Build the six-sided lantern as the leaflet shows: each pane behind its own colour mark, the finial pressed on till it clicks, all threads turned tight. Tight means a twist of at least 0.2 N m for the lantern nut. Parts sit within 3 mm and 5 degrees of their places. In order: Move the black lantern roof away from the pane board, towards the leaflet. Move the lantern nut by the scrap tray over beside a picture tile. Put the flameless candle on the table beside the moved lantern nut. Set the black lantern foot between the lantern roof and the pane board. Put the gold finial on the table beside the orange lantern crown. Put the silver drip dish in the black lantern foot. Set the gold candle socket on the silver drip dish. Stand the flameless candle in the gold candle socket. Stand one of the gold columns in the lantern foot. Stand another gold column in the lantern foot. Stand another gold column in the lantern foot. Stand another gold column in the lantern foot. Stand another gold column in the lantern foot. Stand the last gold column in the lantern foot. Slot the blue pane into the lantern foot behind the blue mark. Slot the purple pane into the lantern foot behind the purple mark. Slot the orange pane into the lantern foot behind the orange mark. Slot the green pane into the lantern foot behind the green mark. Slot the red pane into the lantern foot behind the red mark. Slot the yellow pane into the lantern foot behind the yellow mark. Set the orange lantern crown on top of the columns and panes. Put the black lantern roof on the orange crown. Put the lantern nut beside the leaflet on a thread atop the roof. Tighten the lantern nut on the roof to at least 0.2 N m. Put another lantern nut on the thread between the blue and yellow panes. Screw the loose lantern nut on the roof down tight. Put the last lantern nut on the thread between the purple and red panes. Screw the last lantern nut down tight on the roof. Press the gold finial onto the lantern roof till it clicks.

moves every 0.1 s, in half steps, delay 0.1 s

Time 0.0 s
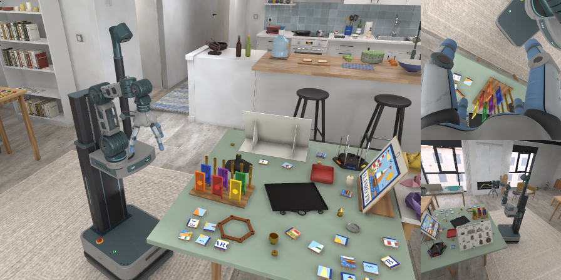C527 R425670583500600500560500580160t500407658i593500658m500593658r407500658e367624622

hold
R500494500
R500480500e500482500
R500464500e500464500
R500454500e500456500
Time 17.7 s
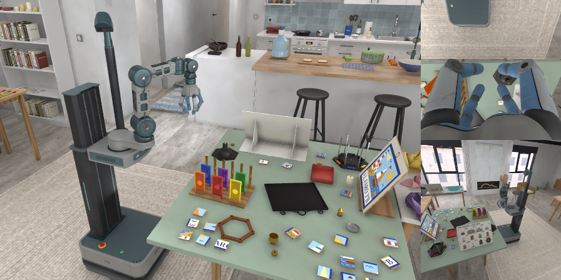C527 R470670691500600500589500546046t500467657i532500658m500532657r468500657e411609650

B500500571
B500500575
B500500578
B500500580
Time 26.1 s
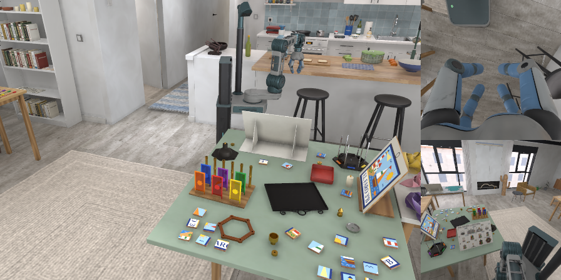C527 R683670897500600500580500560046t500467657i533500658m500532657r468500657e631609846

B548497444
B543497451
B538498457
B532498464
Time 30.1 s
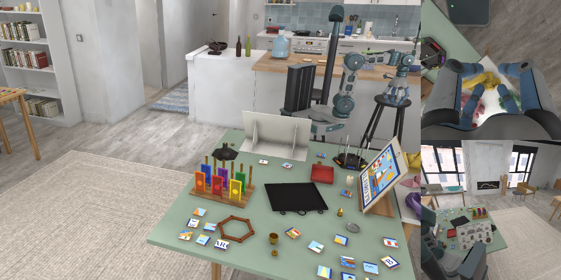C527 R782670718500600500597500476046t500467657i533500658m500532657r468500657e710609727

R427498466500506500500t500505499i493500498m500493498r507500498
R411500459500512500500t500503500i497500500m500497500r503500500
R402500455500518500500t500505498i491500497m500492497r509500497
R401498453501520502500t500499501i501500501m500501501r499500501
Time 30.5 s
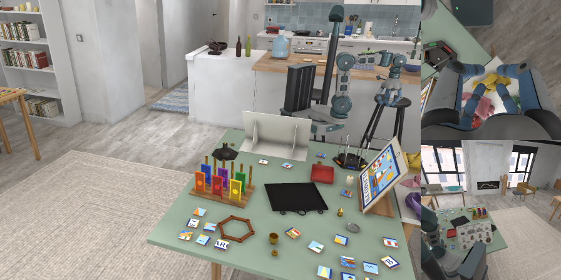C527 R764670709501600500595499468037t500471657i528500657m500528656r472500656e693610727

R404498454501522502500t500499501
R404500454499524503500
R402500455498524501500
R402498455500524500500
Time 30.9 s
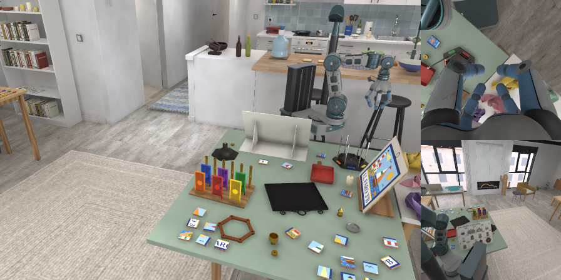C527 R743670699501600500588499452040t500470658i529500658m500529657r471500657e678612732

R402498455501524502500
R401498453501522502500
R404498454501522502500e468502528
R402498455500524500500
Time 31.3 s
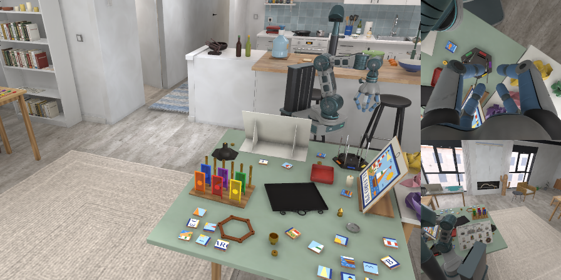C527 R722671690500600500579500438040t500470658i529500658m500529657r471500658e669613738

R402496455500524500500
R402496455500524500500
R404496454500524500500
R402494455500524500500
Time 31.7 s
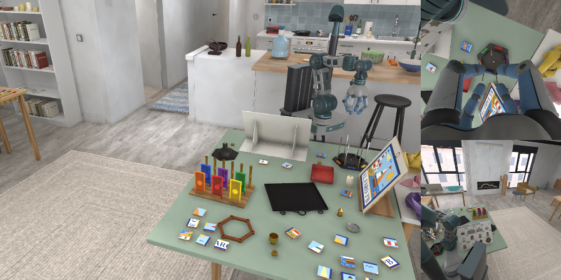C527 R701671680500600500566500425040t500470658i529500658m500529657r471500658e667613743

R402494455500524500500
R404494454498524501500
R404496454498524501500
R407500455499522503500
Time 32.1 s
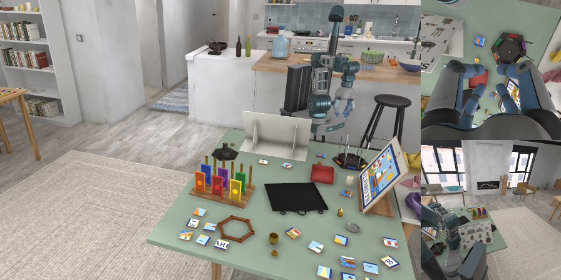C527 R680671670501600500552500415040t500470658i529500658m500529657r471500658e668611741

R413520458499520503500
R427544462498518501500
R453572474498512501500
R475592485498506501500
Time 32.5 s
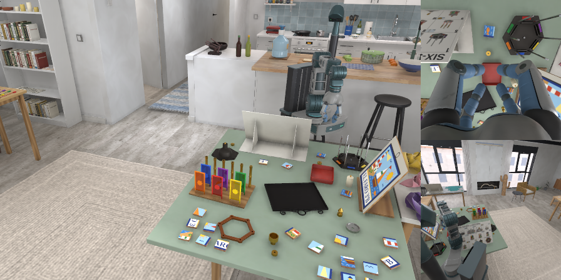C527 R664679663501600501541500409040t500470658i529500658m500529657r471500658e666609734

R492604493
R498608497
R502608499
R504608500498500501500
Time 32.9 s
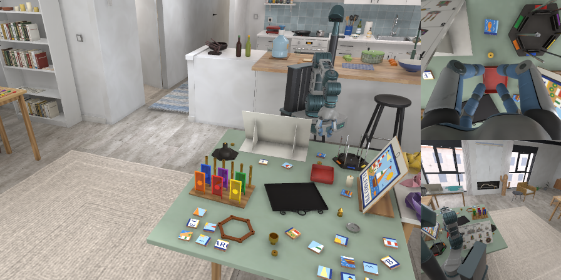C527 R662702662501600501540500408040t500470658i529500658m500529657r471500658e666609728

R504608500
R503608498
R502606499
R503600501
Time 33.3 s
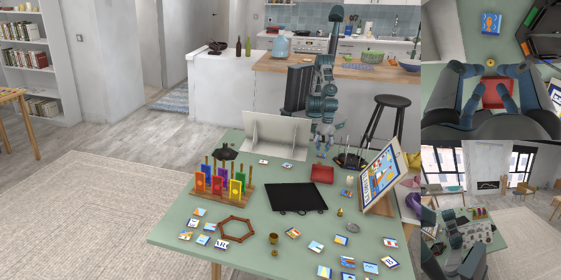C527 R662725662500600501540500408040t500470658i529500658m500529657r471500658e665611714

R503578501
R503554498
R504528500
R503510501
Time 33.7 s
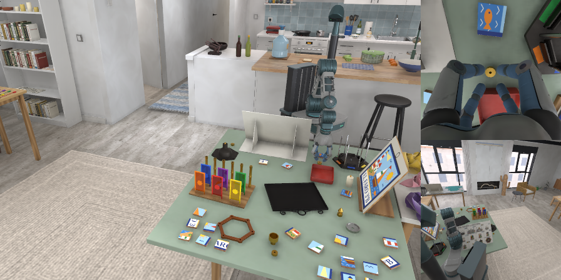C527 R663738662500600500540500408040t500470658i529500658m500529657r471500658e665614704

hold
hold
R497516499
R497530499
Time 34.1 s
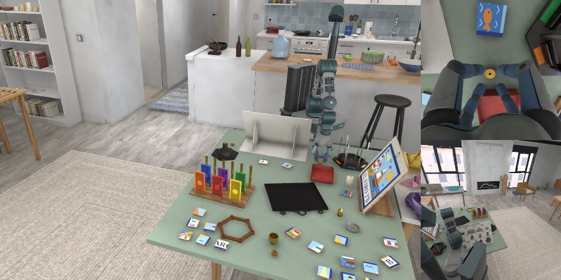C527 R663739662500600500540500408040t500470658i529500658m500529657r471500658e665614703

R496534498
R499530498
R500518500
hold
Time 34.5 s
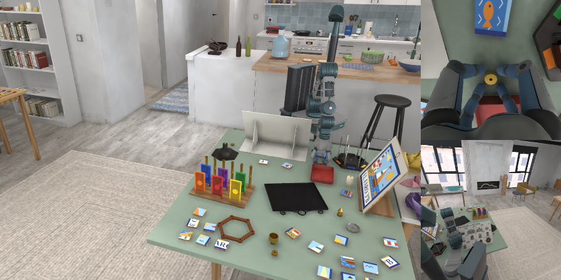C527 R662745662500600500540500408040t500470658i529500658m500529657r471500658e664617697

hold
Rt500507500i494500500m500494500r506500500
Rt500513500i488500500m500488500r512500500
Rt500513500i487500500m500488500r512500500
Rt500503499i496500499m500497499r504500499
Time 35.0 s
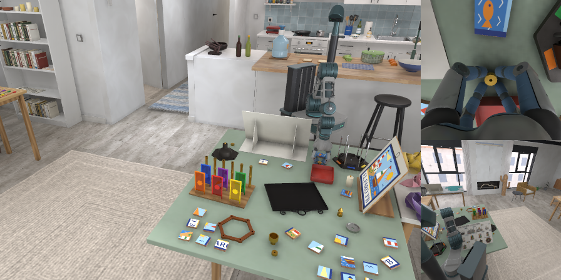C527 R662745662500600500540500408021t500481658i520500658m500521658r479500658e664617697

Rt500505497i492500496m500492496r508500496
Rt500509495i487500493m500486493r513500493
Rt500510495i485500492m500484492r515500492
Ri486500493m500485493r514500493
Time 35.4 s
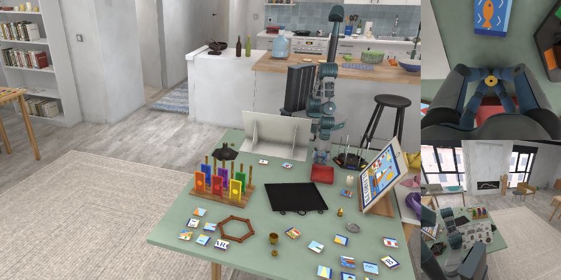C527 R662745662500600500540500408019t500482657i519500657m500520657r481500657e664617697

R500494500
R497472499
R492448493
R473442469
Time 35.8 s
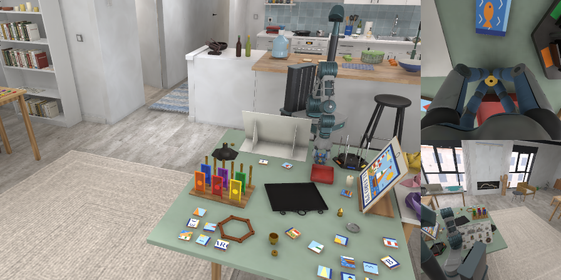C527 R662739661500600500540500408019t500482657i519500657m500520657r481500657e664615702

R451450443
R433472425
R424490424
R413502437501504502500
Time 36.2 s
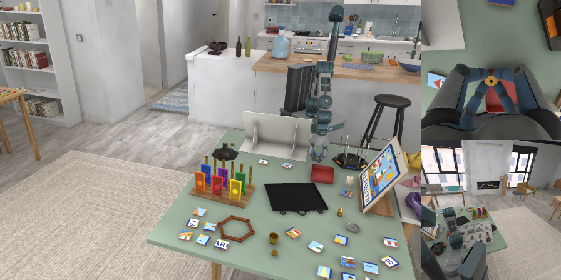C527 R649732647500600500540500408019t500482657i519500657m500520657r481500657e659617698

R401506453498508501500
R396508468498508501500
R391508480498508501500
R391510484498510501500
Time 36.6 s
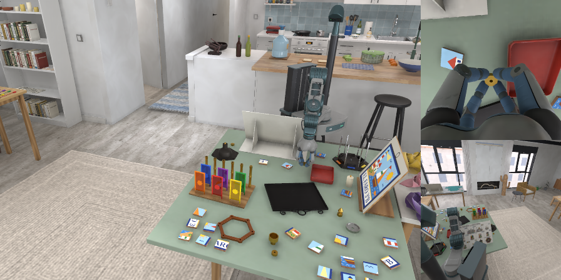C527 R627734640500600501535500406019t500482657i519500657m500520657r481500657e647624692

R391512484498510501500
R395512482498508501500
R405516484498508501500
R439532491
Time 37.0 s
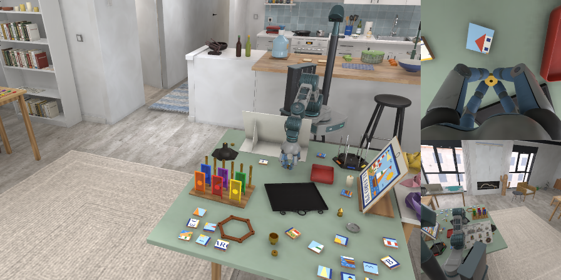C527 R604737636501600500529500404019t500482657i519500657m500520657r481500657e635633688

R475544496
R495540499499502503500
R499526498
R500512500
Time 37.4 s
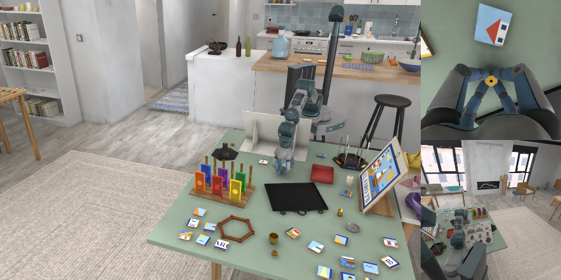C527 R601745636500600500527500404019t500482657i519500657m500520657r481500657e632638686

hold
hold
Rt500504498i493500497m500492496r507500497
Rt500499500i499500500m500499500r501500500
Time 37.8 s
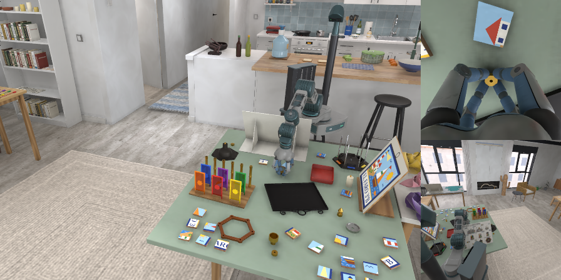C527 R601745636500600500527500404019t500482657i519500657m500520657r481500657e632638686

Rt500498500i502500500m500502500r498500500
Rt500496500i504500500m500504500r496500500
Rt500491500i509500500m500509500r491500500
Rt500491500i509500500r491500500
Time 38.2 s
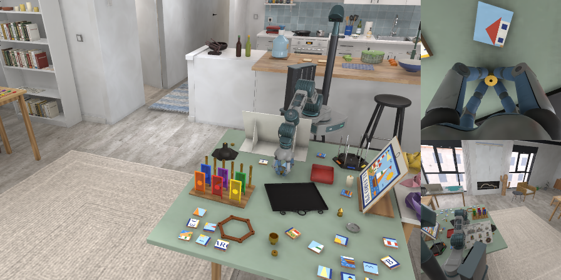C527 R601745636500600500527500404029t500476657i523500657m500524657r476500657e632638686

Rt500494500i506500500m500505500r494500500
Rr498500500
R502486499
R502460499e502484515
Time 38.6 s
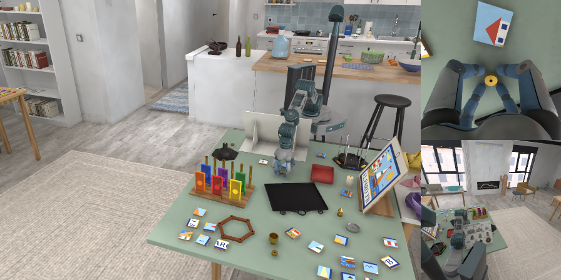C527 R601744636500600500527500404040t500471657i529500657m500529657r471500657e632638686

R514436496t500496500i504500500m500504500r496500500
R532420491
R560428479
R584450470
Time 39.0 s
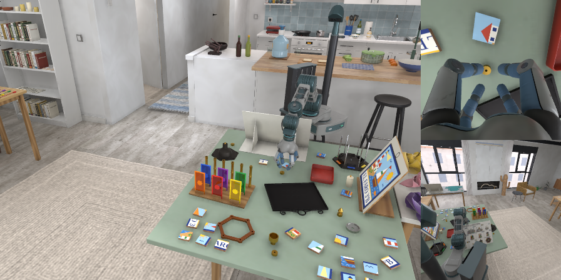C527 R607729633499600500527500404047t500467657i533500657m500533657r467500657e638630690

R599472463
R605486462
R607490461
R605492462
